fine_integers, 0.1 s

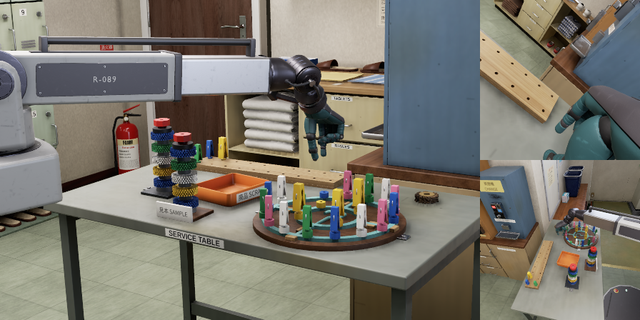R 797 -92 110, -2 -1 -100, 96 29 -2, 10, tips 15 27 122, 15 68 123, 6 37 86, -8 31 78, -19 32 70. Base. Camera -477 -1365 542, 61 75 -24, 77 -63 -3
79668,-9150,11041,-18650,-25119,326,1037,1499,2703,12209,1549,6829,12272,616,3651,8646,-837,3092,7830,-1852,3201,7042,0,0,0

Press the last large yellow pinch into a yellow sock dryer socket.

79983,-3680,11145,-18628,-25116,268,1004,1514,2764,12195,1546,6822,12272,605,3636,8619,-838,3093,7821,-1830,3201,7074,0,-2,1
